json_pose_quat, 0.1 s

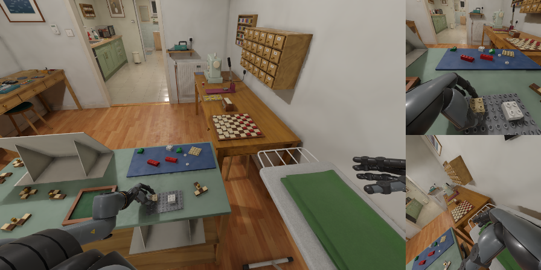R 506 -163 397, -2 88 -47, 96 -11 -25, 96, tips 17 -13 122, 29 106 124, 6 107 125, -18 107 121. L 359 440 25, 37 -46 -81, -61 -77 15, 18, tips 16 -22 123, 26 -69 125, 6 -45 63, -14 -43 57. Camera 126 43 683, 69 39 -60, 49 -87 0
{"right": {"position": [0.506, -0.163, 0.397], "rotation": [0.415, -0.680, -0.523, -0.302], "gripper": 0.096, "thumb": [0.017, -0.013, 0.122], "index": [0.029, 0.106, 0.124], "middle": [0.006, 0.107, 0.125], "ring": [-0.018, 0.107, 0.121]}, "left": {"position": [0.359, 0.440, 0.025], "rotation": [0.169, 0.906, -0.290, 0.259], "gripper": 0.018, "thumb": [0.016, -0.022, 0.123], "index": [0.026, -0.069, 0.125], "middle": [0.006, -0.045, 0.063], "ring": [-0.014, -0.043, 0.057]}}

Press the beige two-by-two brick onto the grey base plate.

{"left": {"position": [0.356, 0.446, 0.045], "rotation": [0.169, 0.905, -0.291, 0.259], "gripper": 0.025, "thumb": [0.016, -0.020, 0.123], "index": [0.026, -0.072, 0.125], "middle": [0.006, -0.044, 0.069], "ring": [-0.014, -0.042, 0.062]}}
